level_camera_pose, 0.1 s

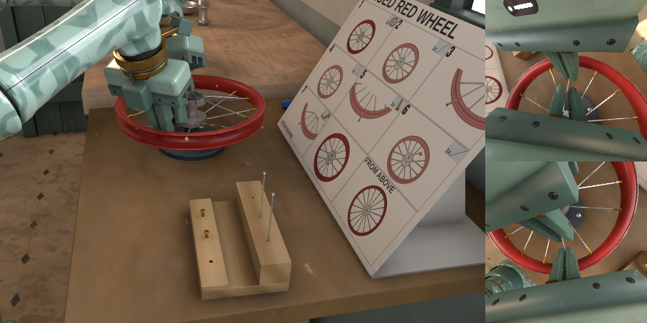R -110 331 668, 12 94 32, 94 0 -35, 3. L -96 328 702, 15 85 -51, -83 38 39, 10. Base. Camera 406, 2 50 87, 100 -3 0
R472583417512594532594500465003 L476582426515585449417538539010 B500500500

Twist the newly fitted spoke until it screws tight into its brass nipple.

R472583417512594532594500465000 L476582426478591465406490533010
